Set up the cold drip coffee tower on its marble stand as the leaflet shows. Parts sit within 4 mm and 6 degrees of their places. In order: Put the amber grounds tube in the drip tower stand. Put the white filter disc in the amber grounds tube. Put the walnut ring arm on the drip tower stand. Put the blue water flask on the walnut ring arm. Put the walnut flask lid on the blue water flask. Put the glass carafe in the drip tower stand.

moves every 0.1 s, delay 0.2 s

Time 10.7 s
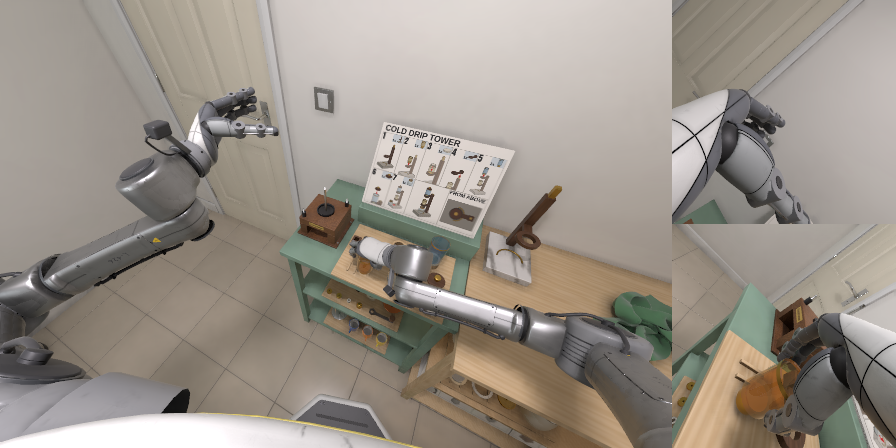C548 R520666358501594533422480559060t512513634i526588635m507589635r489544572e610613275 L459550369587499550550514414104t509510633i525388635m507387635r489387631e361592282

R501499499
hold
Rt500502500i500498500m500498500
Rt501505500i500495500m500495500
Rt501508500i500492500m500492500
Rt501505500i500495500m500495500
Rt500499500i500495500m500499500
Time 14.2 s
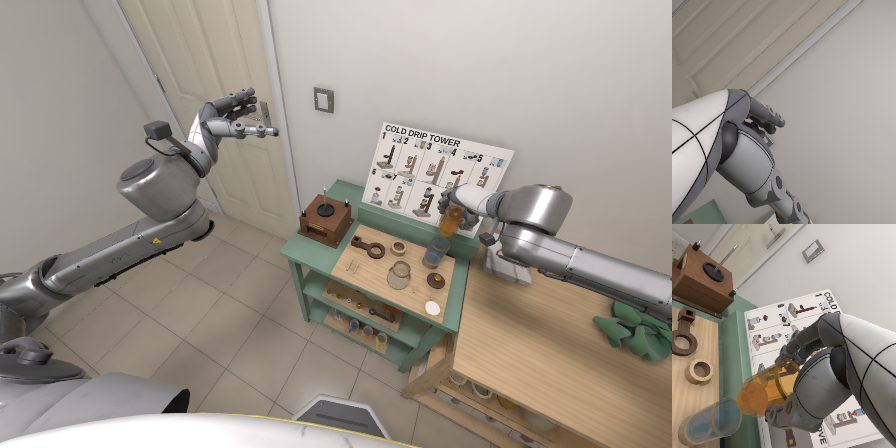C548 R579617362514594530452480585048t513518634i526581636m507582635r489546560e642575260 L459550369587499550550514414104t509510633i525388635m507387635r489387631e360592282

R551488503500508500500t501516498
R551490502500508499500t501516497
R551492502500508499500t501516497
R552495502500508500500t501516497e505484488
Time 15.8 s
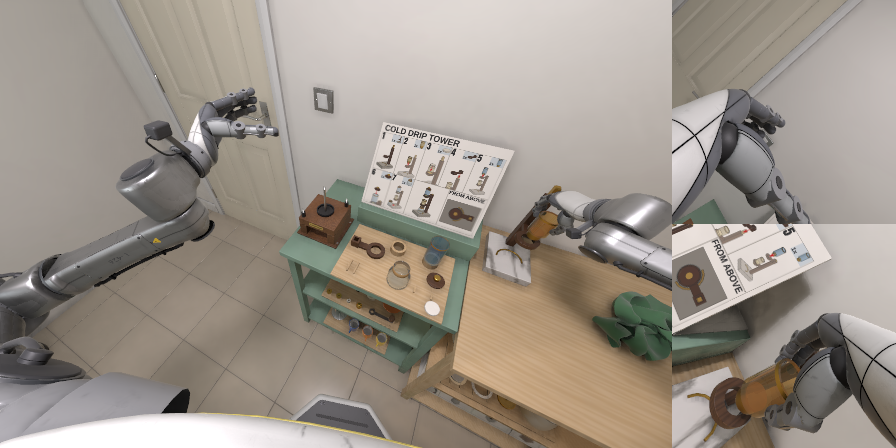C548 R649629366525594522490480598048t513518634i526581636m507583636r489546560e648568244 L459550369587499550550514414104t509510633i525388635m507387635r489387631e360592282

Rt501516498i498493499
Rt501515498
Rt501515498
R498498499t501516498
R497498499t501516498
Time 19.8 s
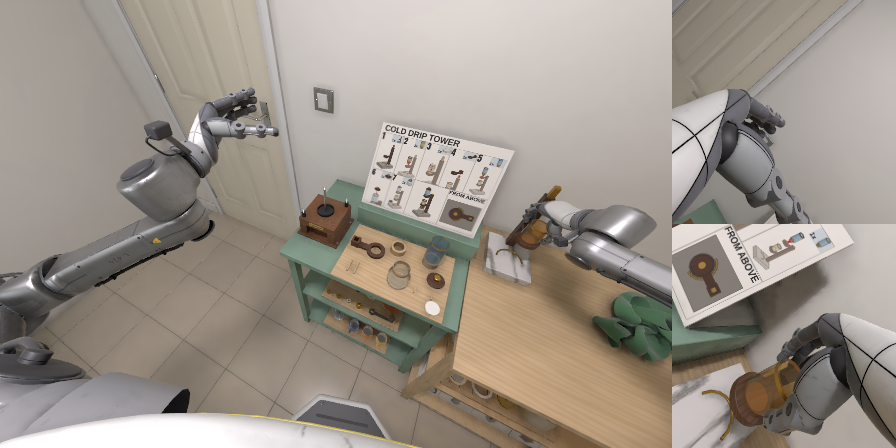C548 R648637367523595520490482598060t512512634i525589636m507589636r489544570e647573246 L459550369587499550550514414104t509510633i525388635m507387635r489387631e360592282

R499471498
R498469497
R498474496
R497483495
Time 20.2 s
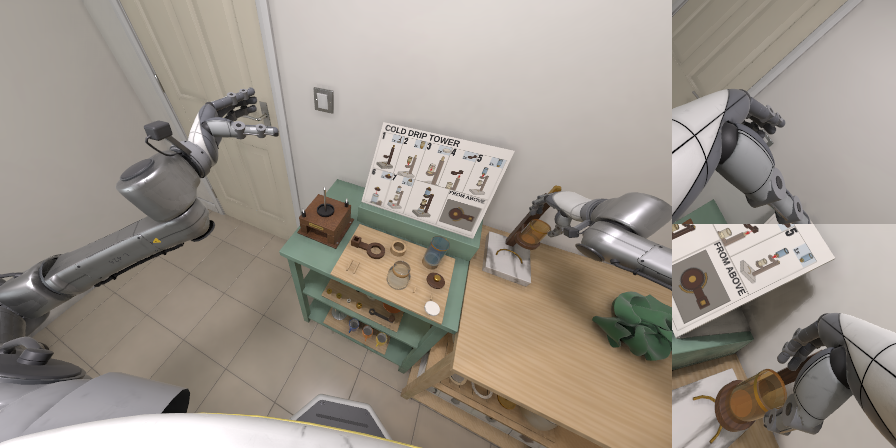C548 R648626367523595520491481598060t512513634i525589636m507589636r489543571e648566245 L459550369587499550550514414104t509510633i525388635m507387635r489387631e360592282

R497491496
R499496497
hold
hold
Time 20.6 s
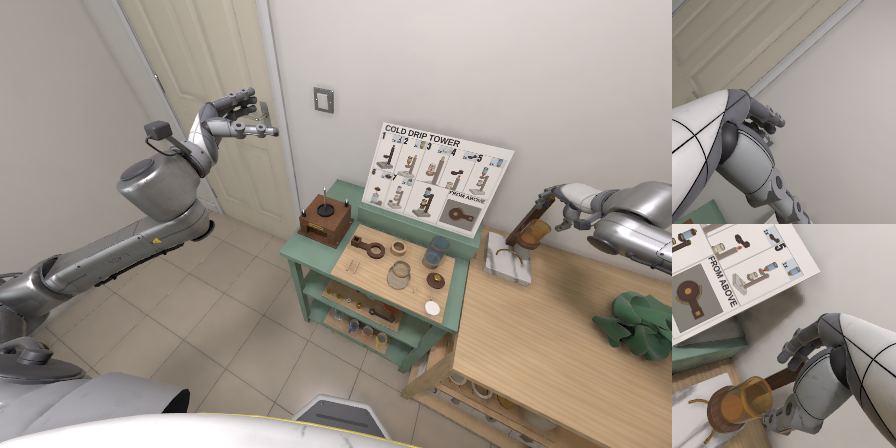C548 R647621365523595520490482598060t512513634i525589636m507589636r489543571e649563244 L459550369587499550550514414104t509510633i525388635m507387635r489387631e360592282

hold
Rt500499499i500501500m500499500
Rt499495500i498507501m499487495
Rt498486501i495512501m498468478
Rt497482500i494519499m499463458
Rt497483498i493516498m501475454
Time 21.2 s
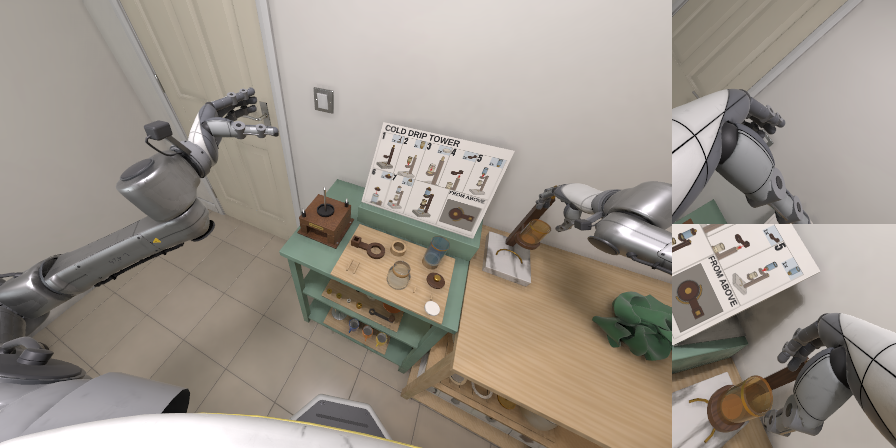C548 R647621365523595520490482598060t512512634i525591636m507585634r489543571e649563244 L459550369587499550550514414104t509510633i525388635m507387635r489387631e360592282

hold
Rm501498488
Rm501499496
hold
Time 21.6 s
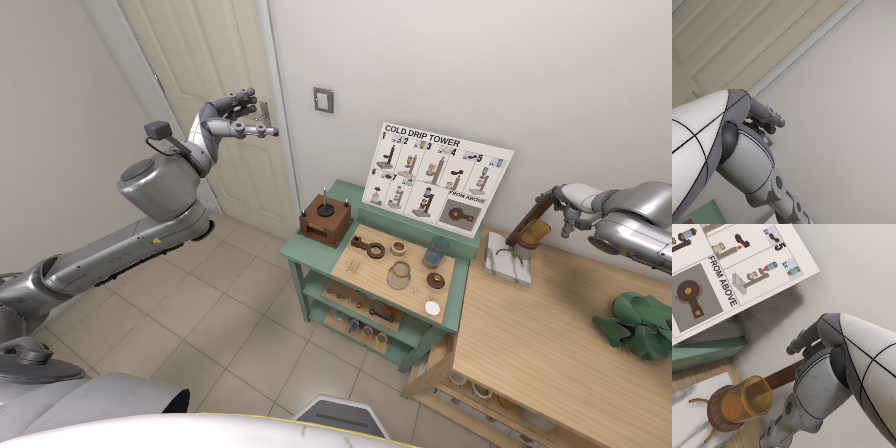C548 R647621365523595520490482598072t509491633i517612634m506548584r489543571e649563244 L459550369587499550550514414104t509510633i525388635m507387635r489387631e360592282

hold
hold
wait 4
R494500496499499500500t500503501i500496501
R487502493499497500500t501507501i500492501
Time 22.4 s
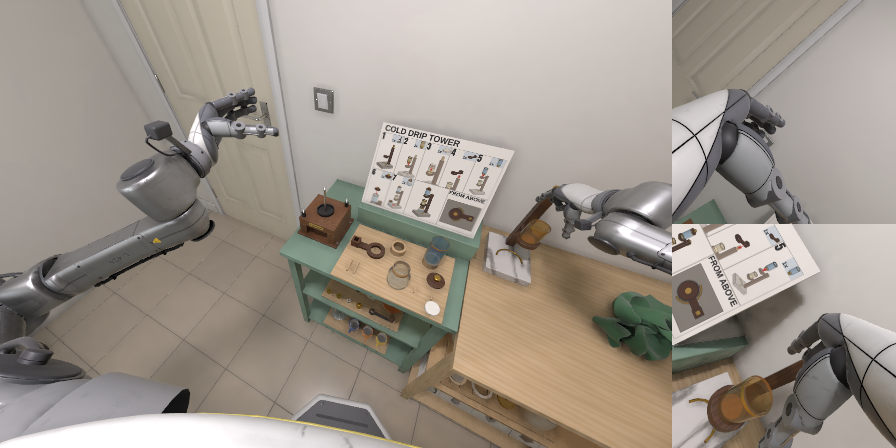C548 R647621365523595520490482598073t509490633i516612634m507547580r489543571e649563244 L459550369587499550550514414104t509510633i525388635m507387635r489387631e360592282

R477505487498494501500t502510501i500490501e502493495
R467508481497491502500t502511500i500490500e502493494
R460510477496489502500t502509500i500490499
R456511476496488502500t502509497i500490495
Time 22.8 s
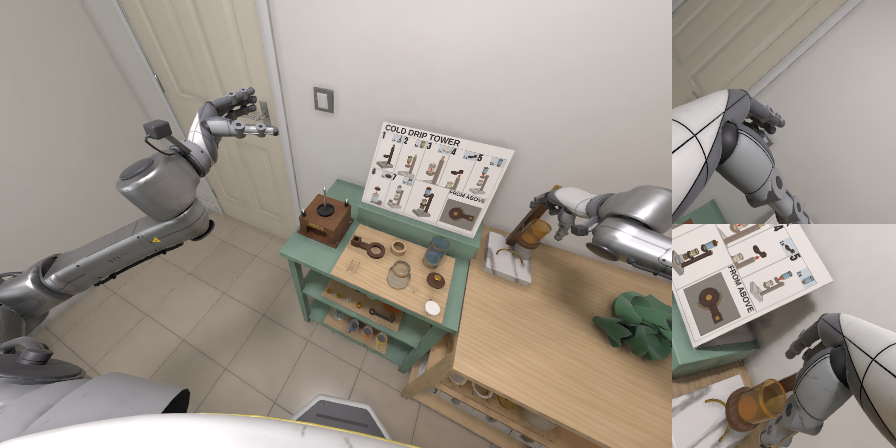C548 R638623360521596519482484597057t510500634i516601636m507547580r489543571e650560241 L459550369587499550550514414104t509510633i525388635m507387635r489387631e360592282

R455514475496488502500t502510494i500490492
R455514475495487503500t503510491i500495495
R455516475495487503500t501505495i500495495
R455517475495487503500t501504495i500496496
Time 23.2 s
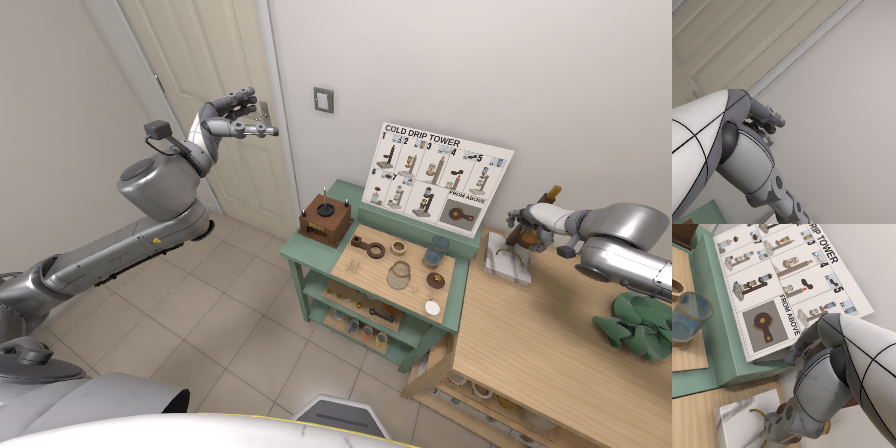C548 R619630350515597517465489593037t513514628i516587628m507547580r489543571e650560238 L459550369587499550550514414104t509510633i525388635m507387635r489387631e360592282

R455519475495488503500t500501501i500497500m500500499
R456519476495488502500t500506500i500495500m500500497r500500498
R457522477495487502500t500500499i500500499m499500500r500500501
R458524477496487503500t499500500i500500499m500500501r500500501
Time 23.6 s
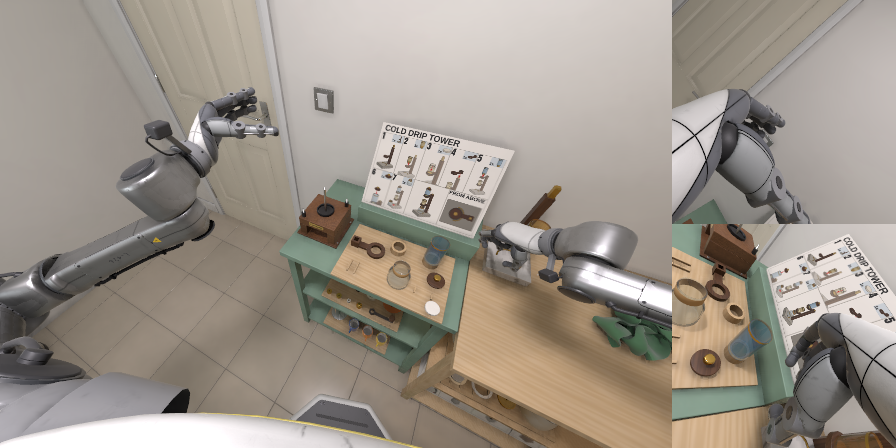C548 R602637341510599513451494587032t514517626i516584627m507547580r489543571e650562238 L459550369587499550550514414104t509510633i525388635m507387635r489387631e360592282

R460527478496488503500t500503500i501496499m500500499r500500499
R463530479495488502500t500499500i500501500m500500501r499500500
R465534481495488502500t500503499i500498499m500500499r500500499
R469537483496488503500t500498498i499504499m500500501r500500501
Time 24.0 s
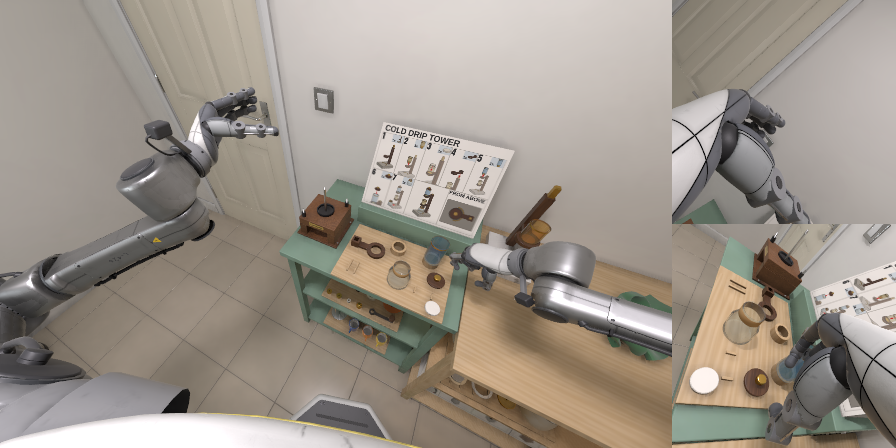C548 R584648331505600508436497577028t514519626i517580625m507547579r489543570e649570241 L459550369587499550550514414104t509510633i525388635m507387635r489387631e360592282

R477539487496489503500t500501499i500500499e491516518
R486537491496490502500t500498499i500502500e491512519
R493528496497493501500i500501500e493509515
R497518498499496501500e496504511
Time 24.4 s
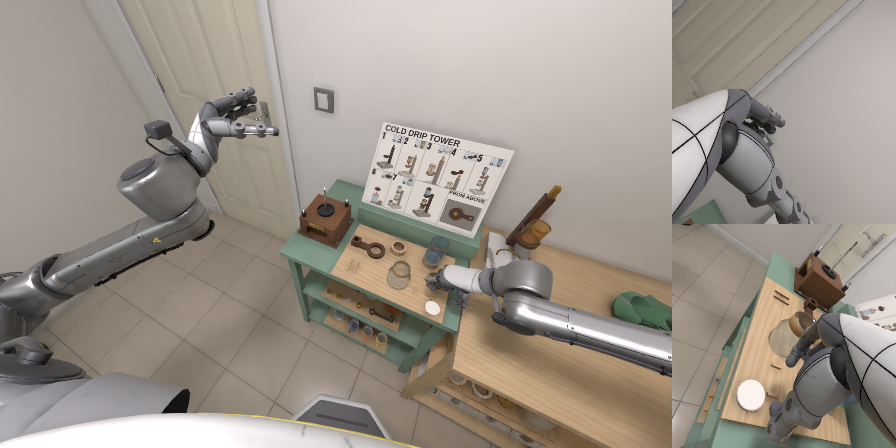C548 R572667325501600501422500563029t514519624i516582624m507547580r489543571e644580249 L459550369587499550550514414104t509510633i525388635m507387635r489387631e360592282

R499507499e498501507
R500501499500499500500e499500503
hold
hold
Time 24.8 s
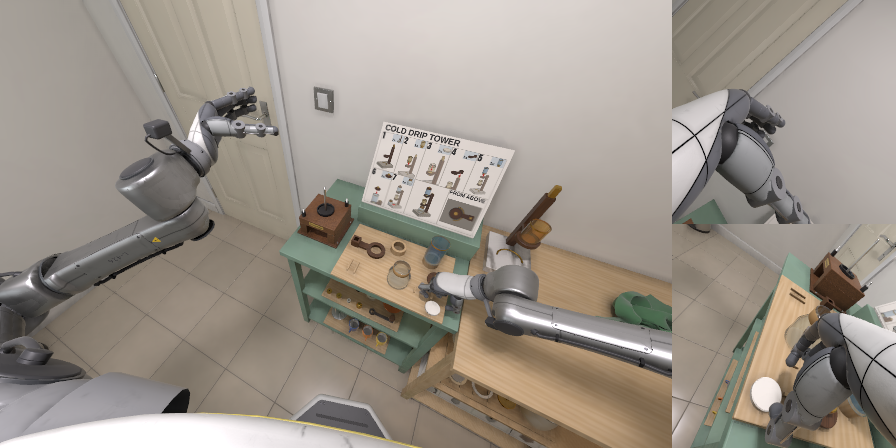C548 R571671324500600500420500560031t514518623i516583624m507547580r489543571e643581251 L459550369587499550550514414104t509510633i525388635m507387635r489387631e360592282

hold
hold
R501499499
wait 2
R500500499
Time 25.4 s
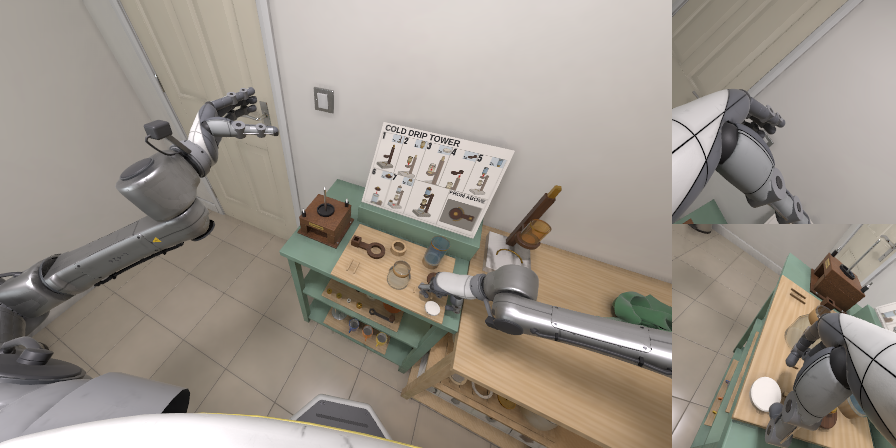C548 R571672324500600500420500560031t514518623i516583624m507547580r489543571e643581251 L459550369587499550550514414104t509510633i525388635m507387635r489387631e360592282

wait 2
R499503499
R499509498
R499516498
R498520499
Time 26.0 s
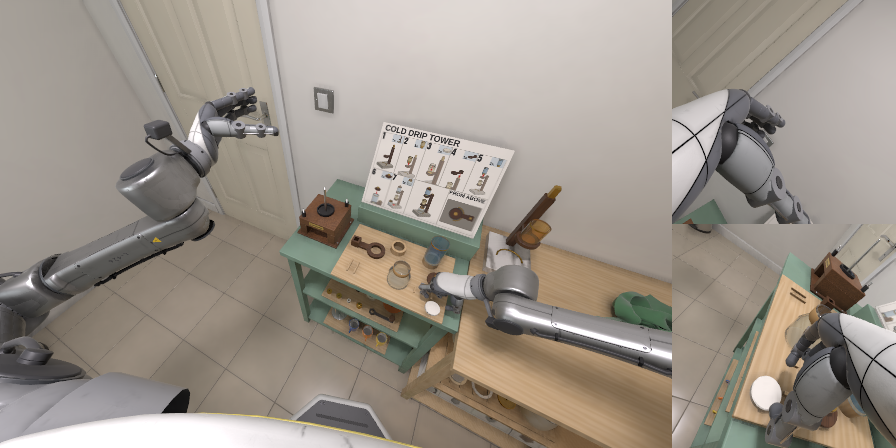C548 R571673324500600500420500560031t514518623i516583624m507547580r489543571e642583251 L459550369587499550550514414104t509510633i525388635m507387635r489387631e360592282

R499518499
R500513499
R500508499
R500505499
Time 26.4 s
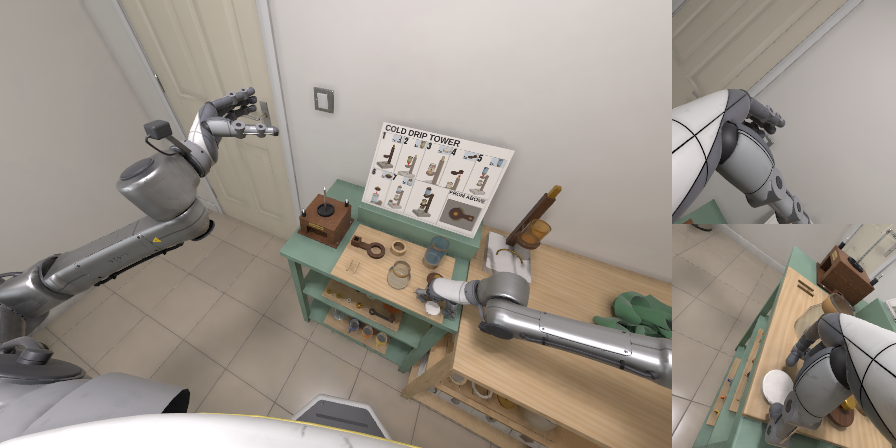C548 R571681324500600500420500560031t514518623i516583624m507547580r489543571e640588252 L459550369587499550550514414104t509510633i525388635m507387635r489387631e360592282

hold
Rt500501500
hold
hold
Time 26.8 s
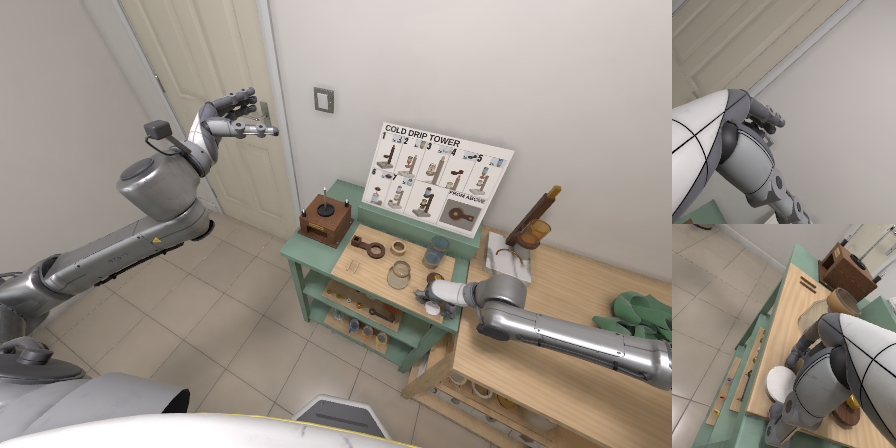C548 R571682325500600500420500560032t514517623i516583624m507547580r489543571e640588252 L459550369587499550550514414104t509510633i525388635m507387635r489387631e361592283

Rt500503500i500498500
Rt501506500i500495500
hold
R500502498
Rt499498500i500499499
Rt500501500i501496499m500500499r500500499
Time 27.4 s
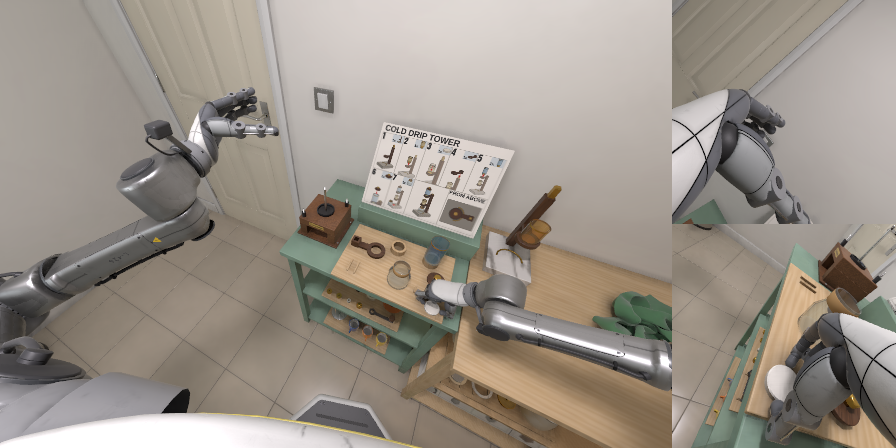C548 R571682325500600500420500560026t515521623i517580624m507547580r489543571e640588252 L459550369587499550550514414104t509510633i525388635m507387635r489387631e361592282

Rm500500497r500500497
Rt500502499i501495499m500500496
Rt500503499r500500497
Rm500500497r500500497
Ri500496500m500500497r500500497
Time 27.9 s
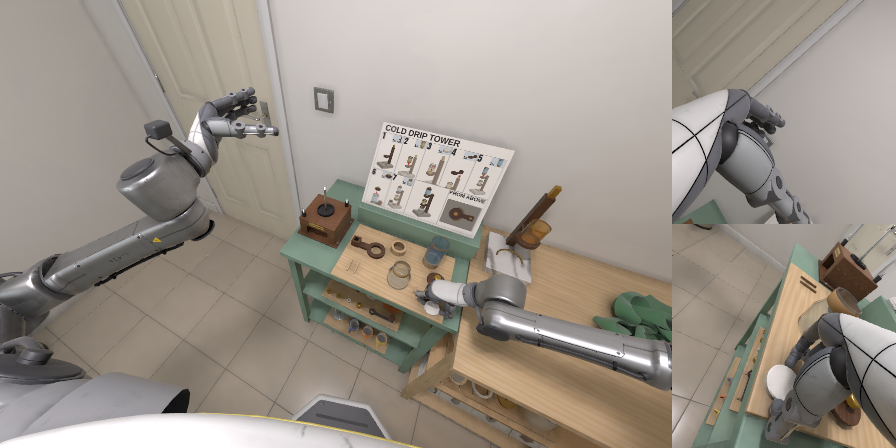C548 R571682324500600500420500560026t515521622i517579623m507547576r489543568e640588252 L459550369587499550550514414104t509510633i525388635m507387635r489387631e361592282

R500500498
R500495498m500501498r500501498
R501488499500501500500
R504473502500503500500
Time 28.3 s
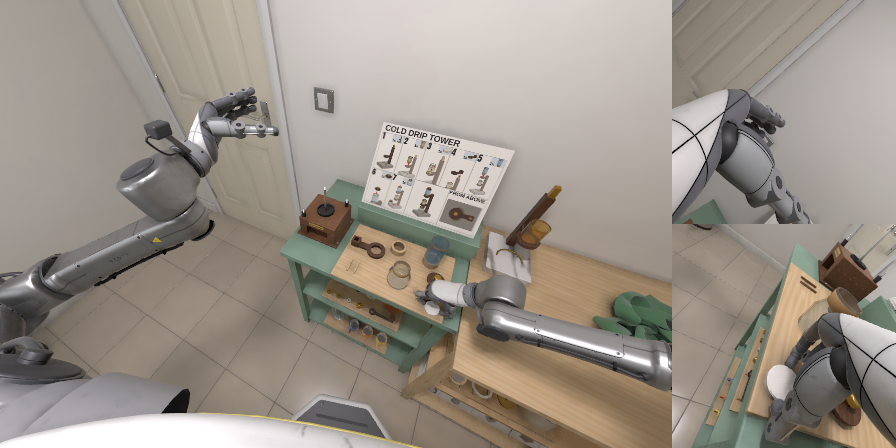C548 R571682324500600500420500560025t515521622i517578623m507547573r489543565e640588252 L459550369587499550550514414104t509510633i525388635m507387635r489387631e360592282

R509461504500506500500
R517455508500507500500
R523453512500508500500
R529455516499508500500
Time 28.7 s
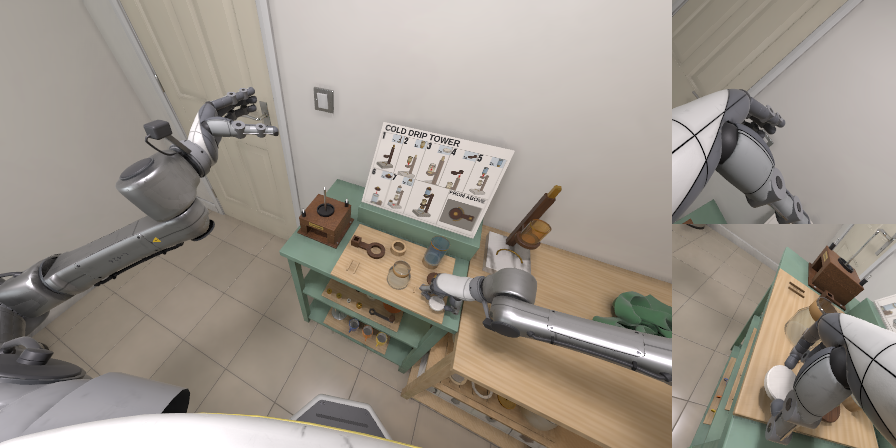C548 R573672325500600500423500563026t515521622i517578623m507548572r489544564e643583249 L459550369587499550550514414104t509510633i525388635m507387635r489387631e360592282

R532458518499508500500
R535460520500508500500
R537463520500509500500
R539465520500509500500
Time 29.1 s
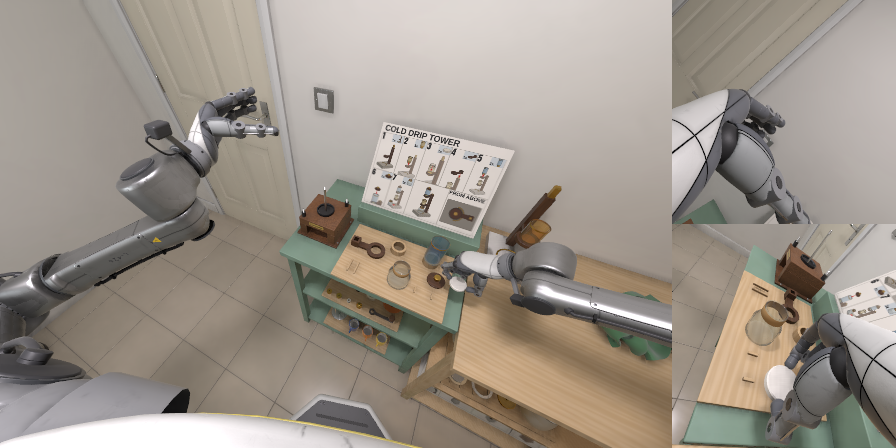C548 R585653332500600500431500572026t515521622i517578623m507548572r489544564e648567248 L459550369587499550550514414104t509510633i525388635m507387635r489387631e360592282

R539467521500508500500
R541468522500508499500
R542470523500509499500
R542472523500509500500
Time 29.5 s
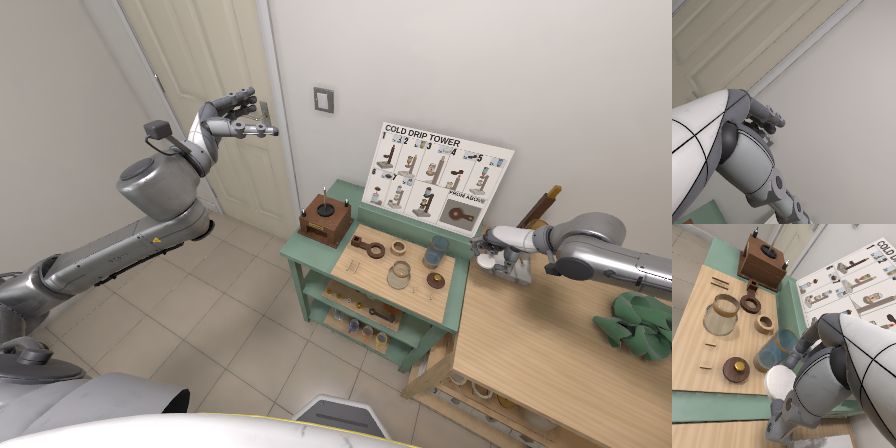C548 R604636343499600500442500581026t515521622i517578623m507548572r489544564e650551247 L459550369587499550550514414104t509510633i525388635m507387635r489387631e360592282

R543475523500508500500
R545478524500508499500
R546481525500508499500e496498516
R547488526500509499500e496503519
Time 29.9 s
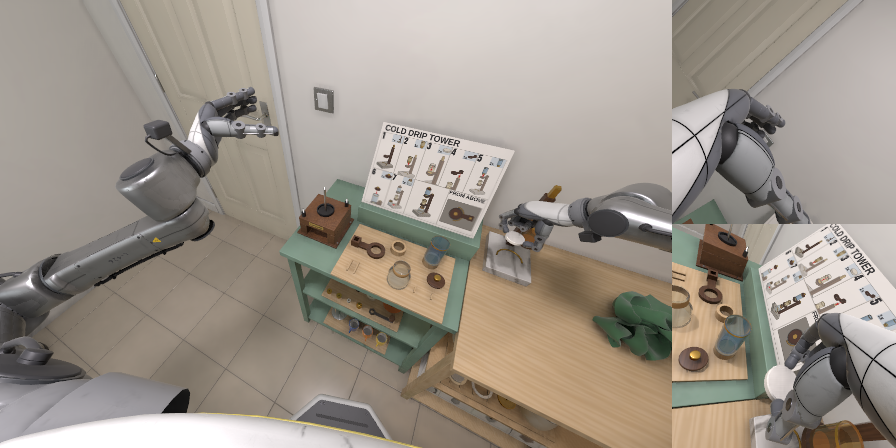C548 R620626352499600500452500587026t515521622i517578623m507548572r489544564e649548249 L459550369587499550550514414104t509510633i525388635m507387635r489387631e360592282

R545496525501509499500e494508521
R537509520500507499500e493515522
R528518515500506499500e492516520
R516521508500505499500
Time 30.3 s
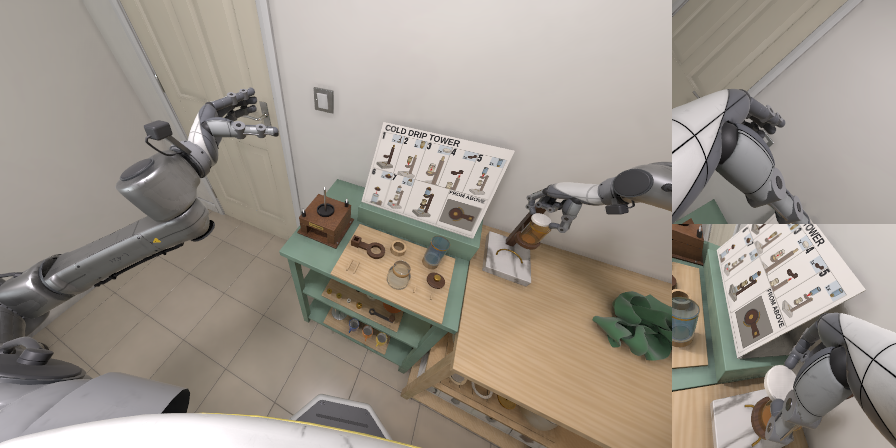C548 R642621364499600500464500593026t515521622i517578623m507548572r489544564e647550258 L459550369587499550550514414104t509510633i525388635m507387635r489387631e360592282

R506518502501504498500
R500511498
hold
hold
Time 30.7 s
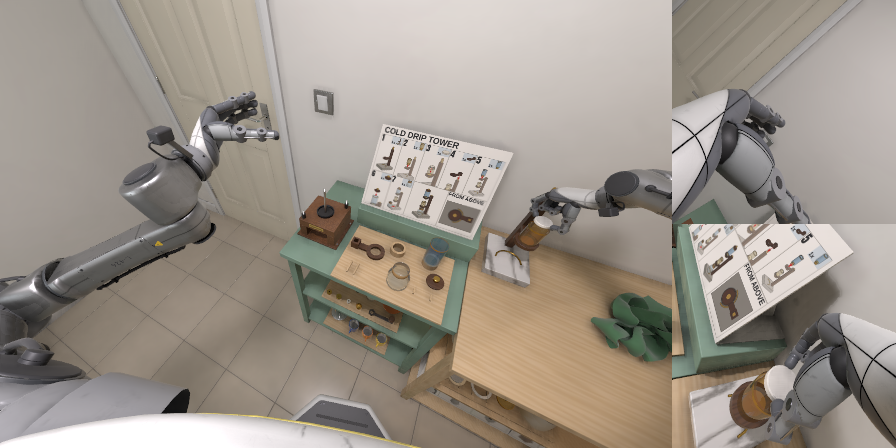C548 R648631367499600500470500595026t515521622i517578623m507548572r489544564e645556261 L459552368587499550550514414104t509510633i525388635m507387635r489387631e360594281

hold
R500503499502500501500
R501505498503500501500
R501505498
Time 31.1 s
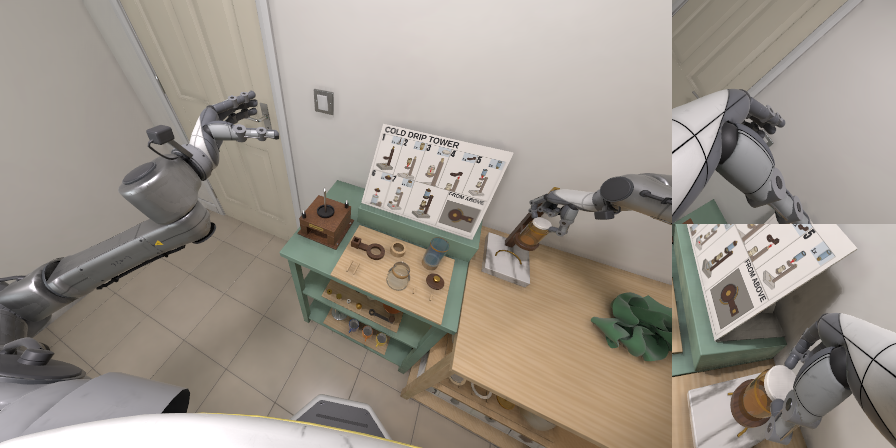C548 R648632367500600500470500596026t515521622i517578623m507548572r489544564e645556261 L459552369587499550550514414104t509510633i525388635m507387635r489387631e361593281

R500503498
R498501499
R498500499
hold
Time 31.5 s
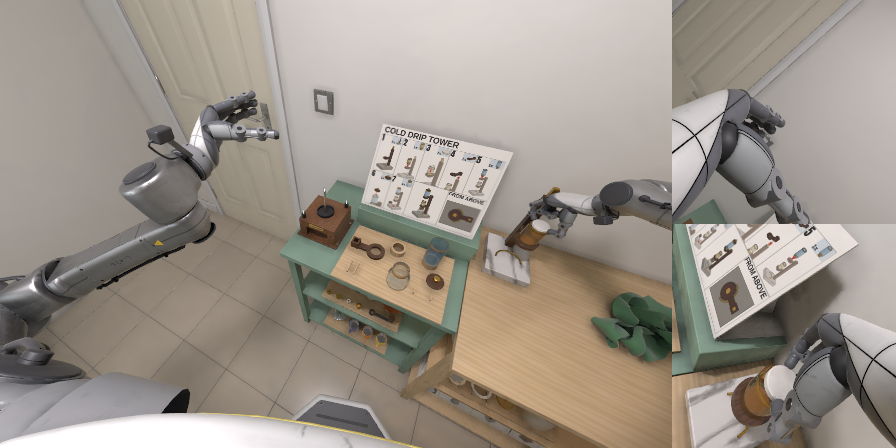C548 R649634367499600503470497595026t515521622i517578623m507548572r489544564e645557260 L459552369587499550550514414104t509510633i525388635m507387635r489387631e360593281

hold
Rr500501500
Rt500501500i500499500r500501500
Rt500499500i500501500r500499500
Rr500499500
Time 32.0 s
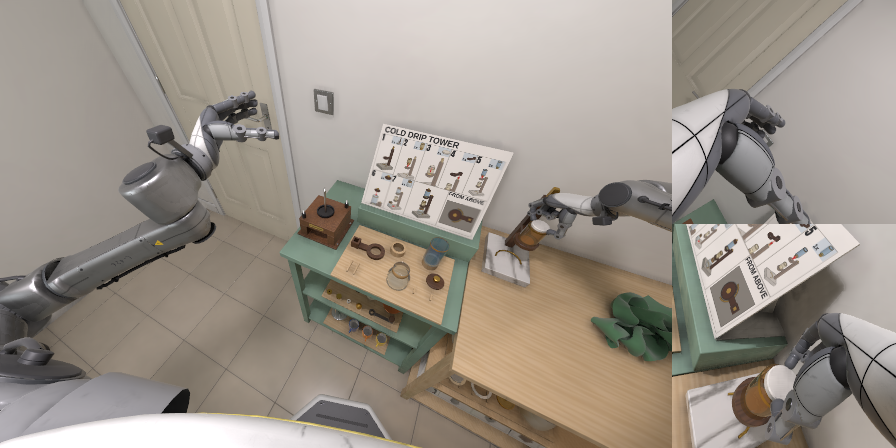C548 R649634367499600503470497595026t515521621i517578624m507548572r489545564e645558260 L459552369587499550550514414104t509510633i525388635m507387635r489387631e361594281

Rt500499500i500501500
Rt500498501i500501500
Rt499497502i499502500
Rt499496502
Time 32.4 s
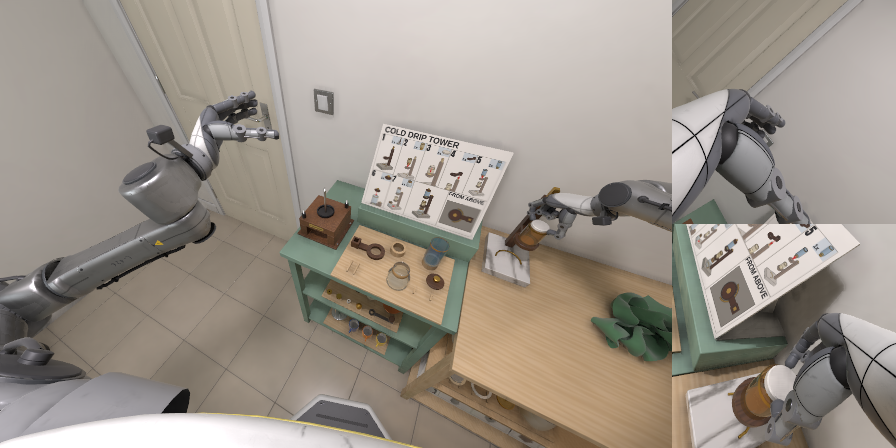C548 R649634367499600503470497595028t515520621i517580624m507548572r489544564e645558260 L459552369587499550550514414104t509510633i525388635m507387635r489387631e361593281

Rt499496503i500501500
Rt499497502
Rt500501499i500501500m500499504r500500504
R499495499m500499506r500499505
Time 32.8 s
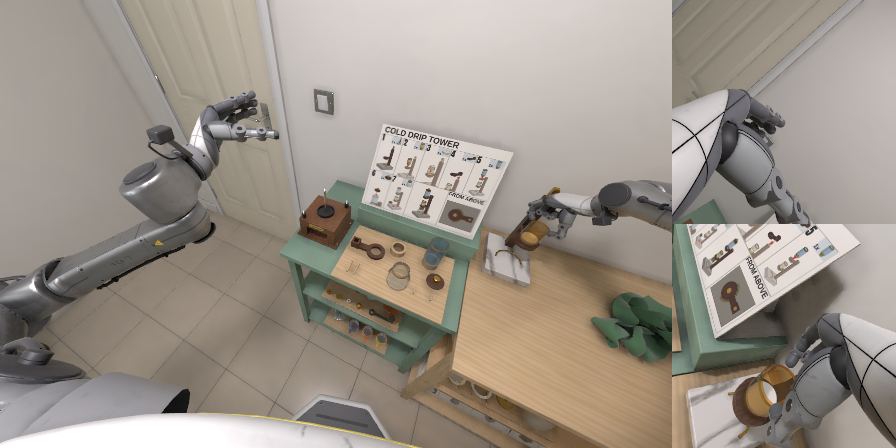C548 R649635367499600502470497595033t514516624i516582624m507548572r489544564e645558260 L459552369587499550550514414104t509510633i525388635m507387635r489387631e361593281

R499490499i500501500r500499505
R499484499m500500503r500500503
R500480499m500500502r500500502
R500483499
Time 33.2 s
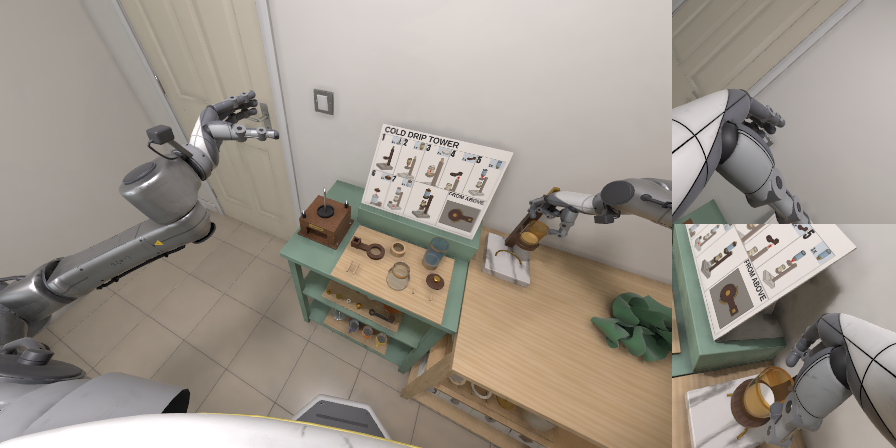C548 R649631367499600503470497595031t514518623i516583624m507547578r489543570e646556259 L459552369587499550550514414104t509510633i525388635m507387635r489387631e361593281

R499488499m500500501r500500501
hold
R499497499
hold
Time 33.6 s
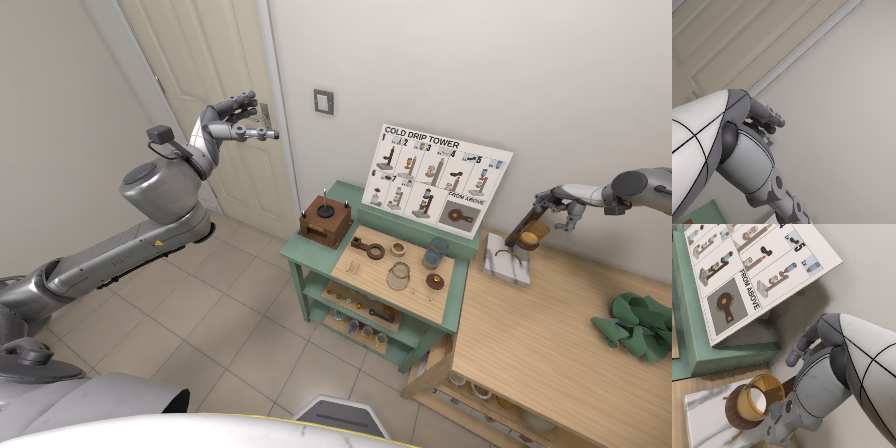C548 R649626367499600503470497595031t514518623i516583624m507547580r489543571e646554258 L459552369587499550550514414104t509510633i525388635m507387635r489387631e361593281

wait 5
R499498499
hold
hold
hold
Rt500500501i500502502m500500501
Rt499496506i501508508m499501513
Rt497486511i503519511m498515537
Rt495477509i506524508m499539549
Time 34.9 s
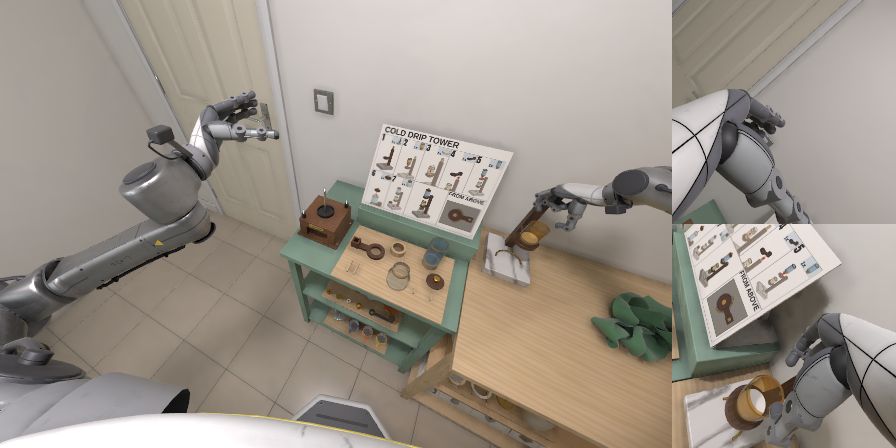C548 R649626367499600503470497595033t514517625i516586627m507546583r489543571e646554258 L459552369587499550550514414104t509510633i525388635m507387635r489387631e361593281

Rt496479504i507515503m501561538
Ri506505501m502544517
Ri504504499m501525502
Rt500497499m500511500
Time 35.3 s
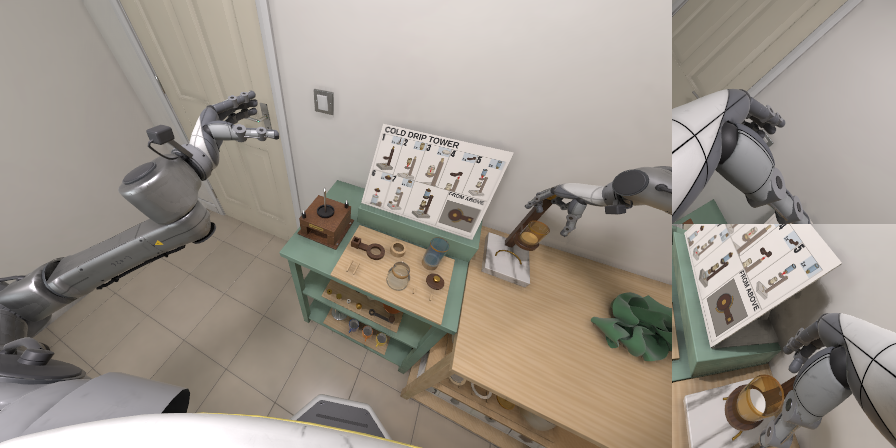C548 R649626367499600503470497595092t509494634i523609635m506595635r489543571e646554258 L459552369587499550550514414104t509510633i525388635m507387635r489387631e361593281

hold
hold
R493499499500499500500t501506501i500501499m500493500
R484499500501498500500t501510501i500497499m500489500
